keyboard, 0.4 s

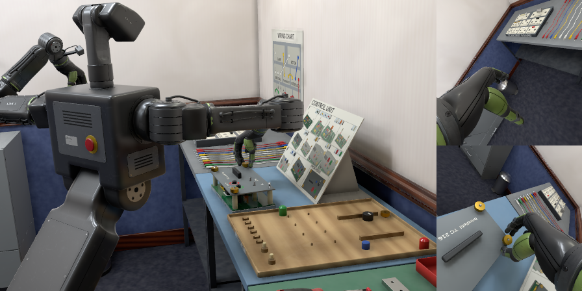R 73 496 1674, 0 100 -1, -58 1 81, 33, tips 15 23 124, 23 71 125, 6 71 125, -10 40 66, -22 39 60. L -534 258 1851, 0 100 -1, -31 -1 -95, 96, tips 15 12 123, 21 -106 124, 4 -106 125, -13 -107 122, -28 -104 102. Base. Camera 579, -1 25 97, 100 5 0

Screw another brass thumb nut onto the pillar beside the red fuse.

R> r1 w1 q33 L> w1
